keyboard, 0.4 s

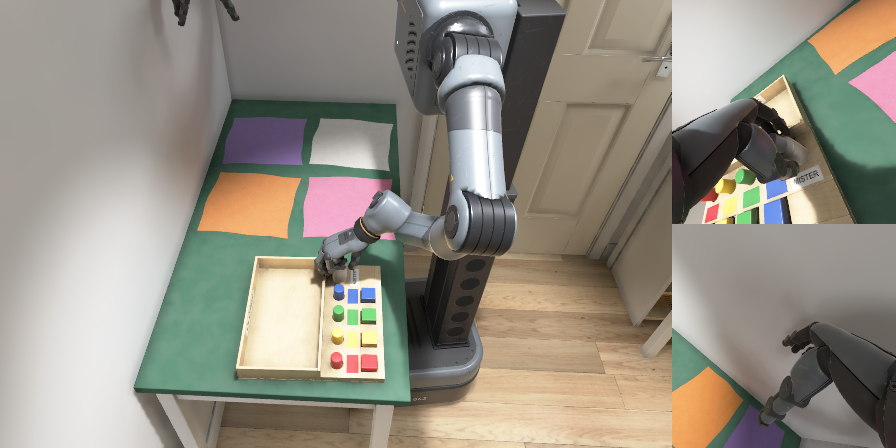R -288 524 1154, 0 100 0, -100 0 -10, 96, tips 17 -13 122, 29 106 123, 6 107 125, -18 107 121. L 9 984 807, 1 100 -1, 100 -1 10, 42, tips 16 -18 123, 26 -77 124, 6 -76 125, -13 -40 65. Base. Camera 1051, 0 72 69, 100 0 0

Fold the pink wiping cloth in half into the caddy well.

L> r11 z3 thumb 0 2 0 middle 0 -2 0 ring 0 0 1
